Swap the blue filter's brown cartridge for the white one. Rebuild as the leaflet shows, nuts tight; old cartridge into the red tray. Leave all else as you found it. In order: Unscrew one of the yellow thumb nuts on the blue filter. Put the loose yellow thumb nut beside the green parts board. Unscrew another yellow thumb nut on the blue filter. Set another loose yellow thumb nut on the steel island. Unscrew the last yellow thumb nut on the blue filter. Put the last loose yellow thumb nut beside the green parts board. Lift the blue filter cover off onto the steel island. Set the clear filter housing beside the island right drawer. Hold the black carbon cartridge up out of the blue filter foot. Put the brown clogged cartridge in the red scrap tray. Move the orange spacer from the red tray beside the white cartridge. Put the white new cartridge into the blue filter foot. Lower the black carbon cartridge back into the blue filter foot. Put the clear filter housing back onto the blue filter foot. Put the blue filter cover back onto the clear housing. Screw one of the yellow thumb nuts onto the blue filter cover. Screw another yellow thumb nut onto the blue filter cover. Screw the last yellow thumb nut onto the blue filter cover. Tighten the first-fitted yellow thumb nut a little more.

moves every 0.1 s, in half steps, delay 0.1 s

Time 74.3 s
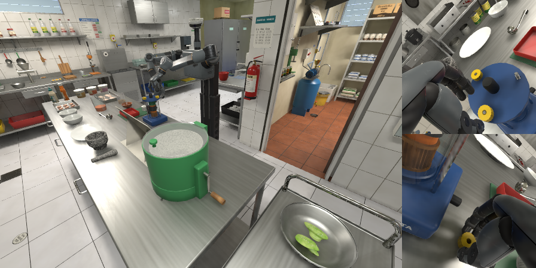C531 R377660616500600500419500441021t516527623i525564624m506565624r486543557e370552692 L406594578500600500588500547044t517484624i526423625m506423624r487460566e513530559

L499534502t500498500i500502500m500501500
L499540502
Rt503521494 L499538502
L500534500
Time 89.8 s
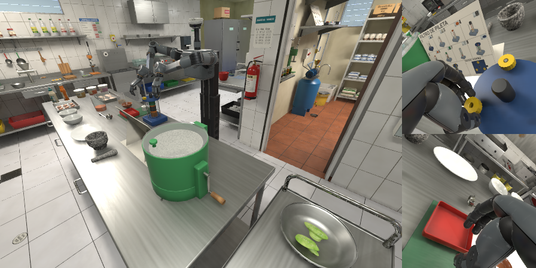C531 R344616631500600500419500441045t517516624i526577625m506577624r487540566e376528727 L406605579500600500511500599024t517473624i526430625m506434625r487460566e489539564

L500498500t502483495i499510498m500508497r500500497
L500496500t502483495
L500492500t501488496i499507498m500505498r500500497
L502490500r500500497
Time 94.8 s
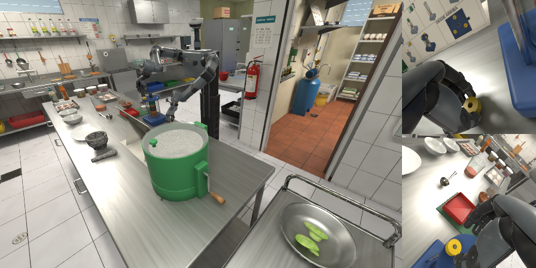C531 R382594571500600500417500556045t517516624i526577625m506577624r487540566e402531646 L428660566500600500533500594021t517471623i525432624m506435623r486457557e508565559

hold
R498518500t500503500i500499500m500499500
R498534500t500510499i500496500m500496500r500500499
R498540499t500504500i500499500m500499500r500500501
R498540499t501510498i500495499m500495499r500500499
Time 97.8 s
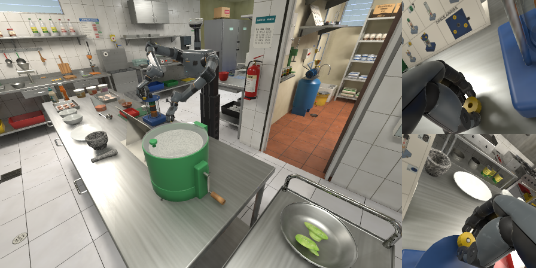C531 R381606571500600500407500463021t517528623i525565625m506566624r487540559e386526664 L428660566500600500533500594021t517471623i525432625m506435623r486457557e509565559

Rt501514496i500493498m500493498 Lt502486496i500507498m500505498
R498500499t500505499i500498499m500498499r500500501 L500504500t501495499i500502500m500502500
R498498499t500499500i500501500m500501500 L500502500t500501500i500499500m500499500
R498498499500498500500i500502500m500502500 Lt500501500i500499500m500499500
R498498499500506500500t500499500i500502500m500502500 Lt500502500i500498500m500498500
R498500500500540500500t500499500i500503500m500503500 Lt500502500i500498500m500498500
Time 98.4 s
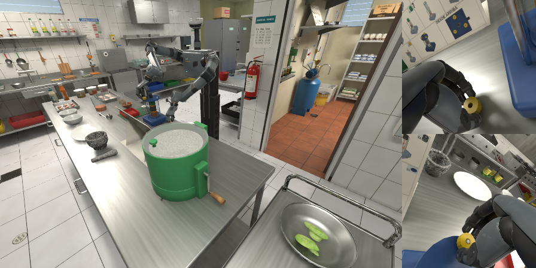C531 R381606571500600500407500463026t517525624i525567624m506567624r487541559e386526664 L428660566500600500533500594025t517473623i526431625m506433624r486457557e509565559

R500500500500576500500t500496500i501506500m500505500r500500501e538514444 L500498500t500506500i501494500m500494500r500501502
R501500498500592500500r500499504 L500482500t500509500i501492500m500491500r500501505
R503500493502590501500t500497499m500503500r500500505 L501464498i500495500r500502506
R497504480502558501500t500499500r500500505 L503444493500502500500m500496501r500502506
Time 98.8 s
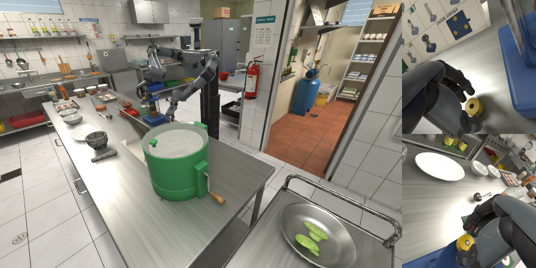C531 R381606570501600500403501525036t517520624i526573624m506572624r487540563e395531651 L428657566500600500533500594041t517481623i526423625m506425624r487459561e510563558

R488502466 L507428484500504500500t500502500r500501505
R471502482r500500502 L518418461500510500500e551436488
R463500507500500500500 L528414436500516500500r500500502e572424492
R484500528e478480521 L535410422500520500500e586426501
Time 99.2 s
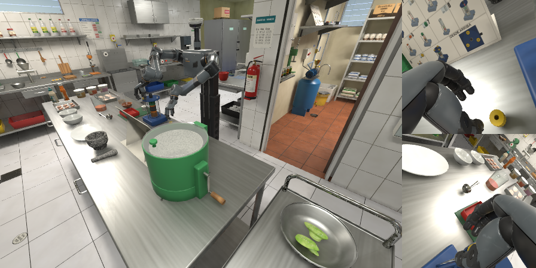C531 R375606566500600500406500534037t517520624i526573624m506573624r487540566e399536647 L432640558500600500540500592043t517483623i526423625m506423625r487460566e521550556

R514500542 L537410420500520500500e584430509
R522498552 L536414424500518500500e575442515
R521500557t493502499 L532422433500518500500
R536498533 L522440454500514500500
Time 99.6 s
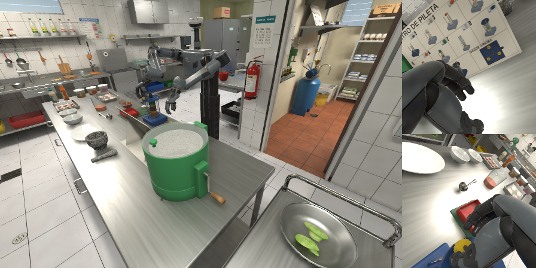C531 R379606573500600500406500534043t521514624i526573624m506573624r487540566e395530652 L439624542500600500551500586043t516483623i526423625m506423625r487460566e534539558

R553498498t495507499 L510458473500508500500
R535502465t500502500 L504482483500504500500
R506504445t501500500 L503496487
R489502437
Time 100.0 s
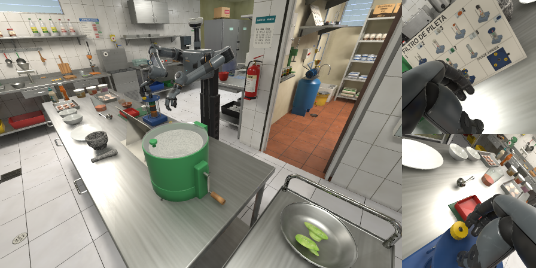C531 R385605573500600500406500535038t515521623i526578625m506573624r487540566e396530651 L441616537500600500557500582043t516483623i526423625m506423625r487460566e541535561

R483502444t501499500i499492500 L503502495
R461502474 L504502499
R443502509i500499500m500492499 L504502499500498500500
R463498537i500501500m500497500e466476530
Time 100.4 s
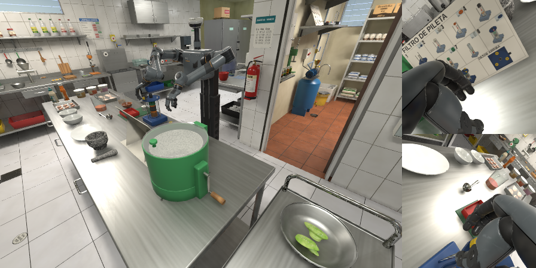C531 R377606565500600501406500534035t517521623i526572625m506573625r487540566e400536646 L442616536499600500556500583043t516483623i526423625m506423625r487460566e542535561

R502500551m500499500e464466539 L495498505
R515498556m500501500e464468541
R517500556 L500498502500502500500
R536498531t494508500m500501500 L499498504
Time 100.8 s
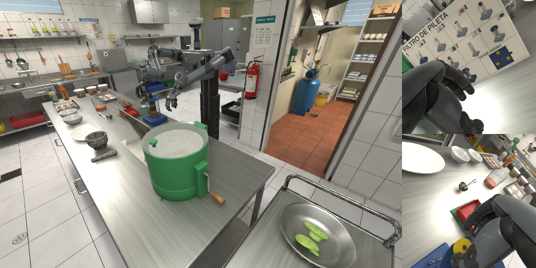C531 R379606574500600500406500533043t520514624i526573625m506572625r487540566e394531652 L442616536500600500556500583043t516483623i526423625m506423625r487460566e542535561

R554498496t496508500
R537500465t499502500
R504502446t501500500
R489502437t502499500 L503502495
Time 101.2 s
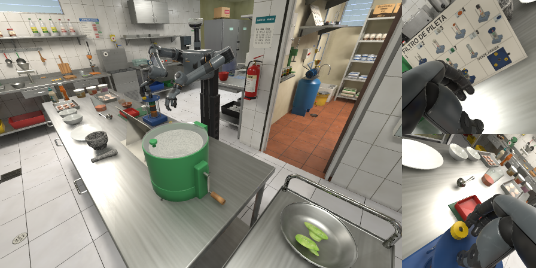C531 R385605573500600500406500535038t515522624i526579625m506573625r487540566e396530651 L441616537500600500557500582043t516483623i526423625m506423625r487460566e542535561

R483502444i499493499 L503502495
R463502474m500494499 L505502497
R443502509i500499500m500493499e481496515 L505502497500498500500
R465498535
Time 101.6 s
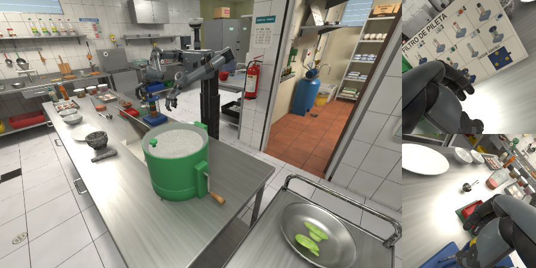C531 R377606565500600501406500534035t517521624i526572624m506573625r487540566e400536646 L442616536500600500556500583043t516483623i526423625m506423625r487460566e542535561

R500498551m500499500 L493496506
R514498558m500501500 L495496505500502500500
R517500556t495502499 L500498502
R536500531t493508499 L501498504
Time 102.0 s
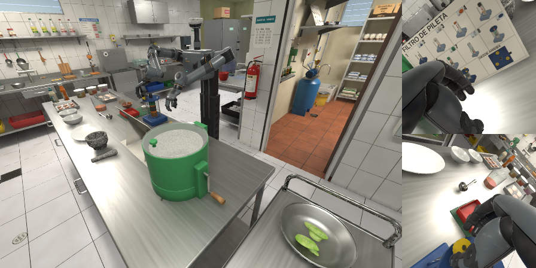C531 R379606575500600500406500533041t519515624i526573625m506573625r487540566e392530654 L442616536500600500556500583043t516483623i526423625m506423625r487460566e542535561

R554498496t496508499
R537500465t500502500 L496500501
R504502446t501500500e539520462
R489502437e542526460 L503504495
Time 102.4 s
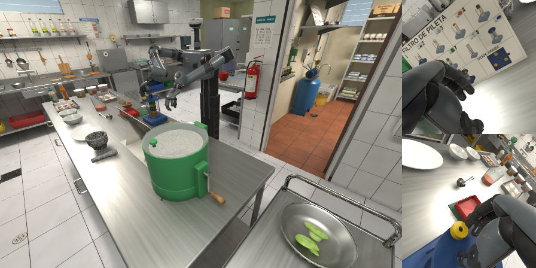C531 R385605573500600500406500535038t516521623i526578625m506573625r487540566e396531651 L441616537500600500557500582043t516483623i526423625m506423625r487460566e541535561

R486502442t501499500i499493499e539532464 L505502495
R481502470m500494499e517516486
R474502504i500499500m500492499 L503500497
R486498530i500501500m500495499
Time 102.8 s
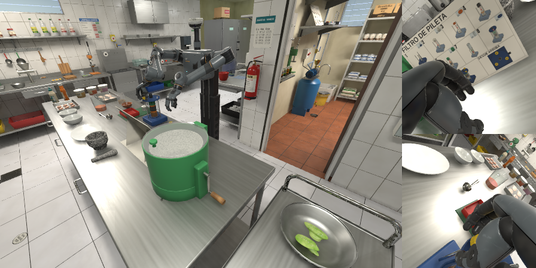C531 R381606564500600501406500534036t517521623i526572624m506574625r487540566e403536645 L442616536500600500557500582043t516483623i526423625m506423625r487460566e542535561

R504498542m500499500
R507498531m500501500 L495498505
hold
R500500498
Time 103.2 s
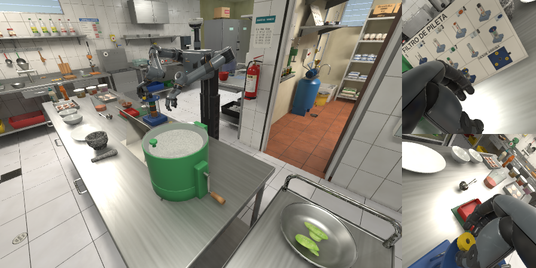C531 R381605571500600500406500533036t517521623i526573624m506572624r487540566e397532649 L441616537500600500557500582043t517483623i526423625m506423625r487460566e542535561

hold
L502500500
R500500502
R501498504
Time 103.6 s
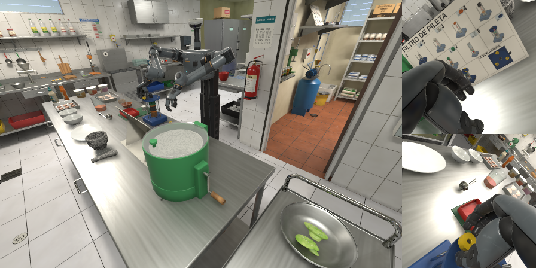C531 R381606570500600500406500534036t517521623i526573624m506573625r487540566e397532650 L442616536500600500557500582043t516483623i526423625m506423625r487460566e542535561

R503498503
R502500501
hold
hold
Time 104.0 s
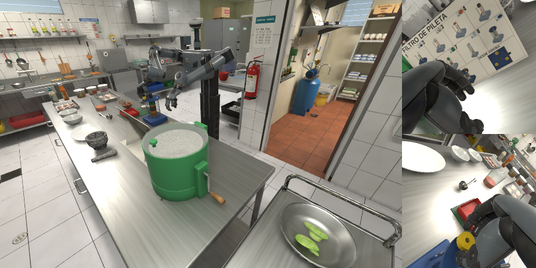C531 R381605571500600500406500534036t517521623i526573624m506573625r487540566e397532650 L442616536500600500557500582043t516483623i526423625m506423625r487460566e542535561

hold
R494500481
R486500464
R472500476
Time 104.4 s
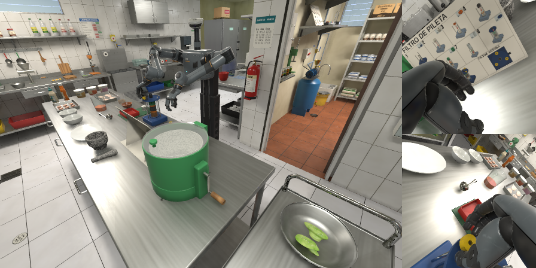C531 R380605568500600500406500534036t517521623i526573624m506573625r487540566e398533649 L442616537500600500557500582043t516483623i526423625m506423625r487460566e542535561

R464500502
R484500526
R510498545e472470531
R519498555e470464538
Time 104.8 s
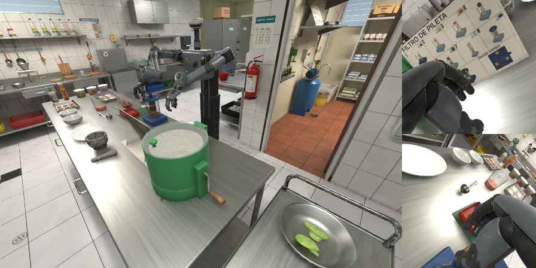C531 R377605570500600499406501534039t522518624i526573624m506573625r487540566e396532650 L441616536500600500557500582043t516483623i526423625m506423625r487460566e542535561

R518500560t494503499
R536498531t493508499
R554498494t497507499 L495498505
R537502465t500502500
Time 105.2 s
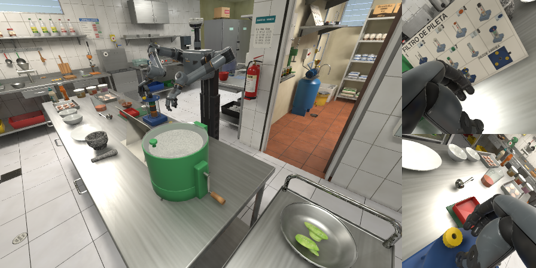C531 R385605577500600500406500534036t515521623i526573624m506573625r487540566e394529653 L441616537500600500557500582043t516483623i526423625m506423625r487460566e542535561

R506502445t501500500
R490502439 L503504495
R483502444i499492500 L503502495
R461502474
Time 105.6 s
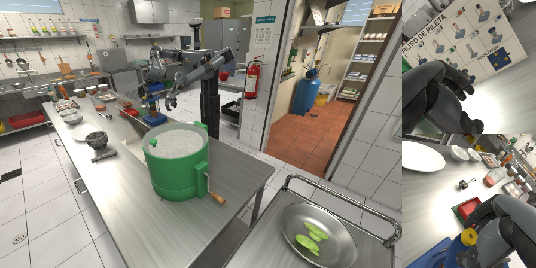C531 R383605568500600501406500535040t516521623i526575625m506579626r487540566e399533647 L441616537500600500557500582043t516483623i526423625m506423625r487460566e541535561

R443502509i500499500m500493499e479496517 L503500497
R465500535e468476530
R503496549i500501500m500499500 L497498505
R515498558m500501500
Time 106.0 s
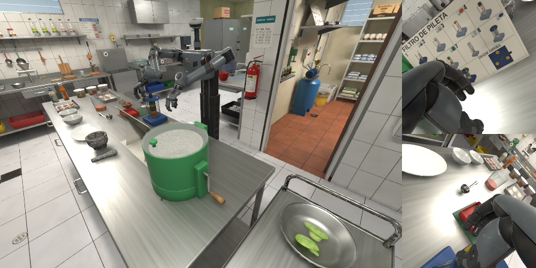C531 R376605569500600500406500533036t519520623i526572625m506572625r487540566e398534648 L442616536500600500557500582043t516483623i526423625m506423625r487460566e542535561

R515500558m500501500 L501498504
R534498531t495507500 L497498505
R554498494t498506500
R537502465t500501500 L498500500
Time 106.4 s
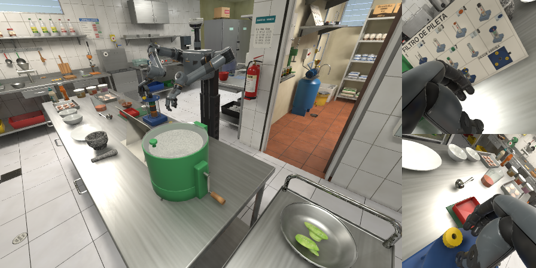C531 R384605577500600500406500534036t516521624i526573625m506573625r487540566e394529653 L441616537500600500557500582043t517483623i526423625m506423625r487460566e541535561

R506502445
R490500439t501499500 L505502495
R483502444i499493499
R461502472i499494499m500495499e512512491 L503502497
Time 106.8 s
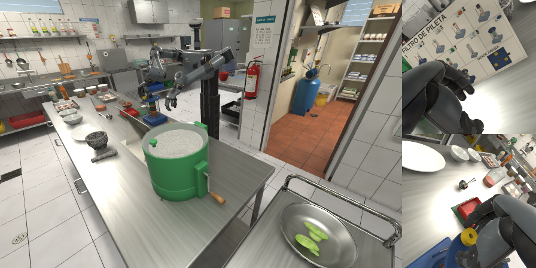C531 R382605566500600501406500535039t516521624i526574625m506579626r487540566e401535646 L441616537500600500557500582043t516483623i526423625m506423625r487460566e542535561

R442502507i500499500m500493499
R467498534
R503498551m500499500
R514498558m500501500 L497496505
